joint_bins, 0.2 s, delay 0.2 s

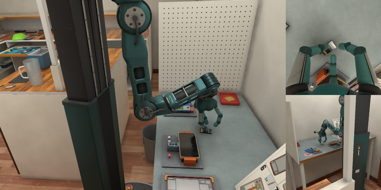R joints -23 -2 117 35 -105 90, 359 170 43, 26 0 -97, 50 -85 13, 34, tips 0 -25 153, 22 13 153, -22 13 152. Torso joints 701. Base. Camera 316 -682 629, -27 84 -47, 96 28 -4

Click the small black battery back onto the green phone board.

128 127 125 127 131 126 59 128 128 128 128 128 128 128 128 128 128 128 128 128
